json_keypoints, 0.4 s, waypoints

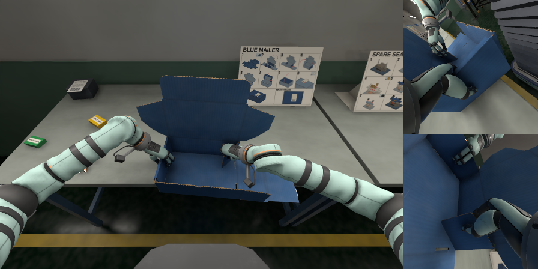R 461 -97 919, 38 -2 -92, 54 81 21, 0, tips 14 30 104, 17 41 105, 3 39 104. L 434 150 901, 0 3 -100, 5 100 3, 4, tips 12 -40 102, 17 -56 104, 3 -58 103. Base. Head 0 45. Camera 103 0 1444, 66 0 -75, 0 -100 0
{"right": {"points": [415.4, -95.0, 1029.4, 455.7, -104.9, 916.4, 466.5, -88.6, 920.6], "thumb": [13.6, 30.3, 104.2], "index": [17.0, 41.3, 105.2], "middle": [3.0, 39.4, 104.5]}, "left": {"points": [433.3, 146.2, 1020.6, 434.4, 162.2, 901.1, 433.1, 138.0, 900.3], "thumb": [12.5, -40.0, 102.0], "index": [17.0, -56.0, 104.3], "middle": [3.2, -57.7, 103.2]}, "base": [0.0, 0.0, 0.000], "head": [0.000, 0.786]}

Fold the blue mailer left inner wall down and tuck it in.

{"right": {"points": [415.3, -95.2, 1026.3, 455.7, -105.1, 913.3, 466.5, -88.8, 917.5], "thumb": [17.6, 46.8, 98.0], "index": [16.1, 28.6, 99.1], "middle": [3.9, 33.6, 101.0]}, "left": {"points": [435.0, 171.4, 1008.8, 434.7, 161.2, 888.8, 433.6, 141.5, 892.2], "thumb": [11.9, -49.8, 97.3], "index": [17.3, -43.8, 100.4], "middle": [4.1, -54.7, 102.1]}}
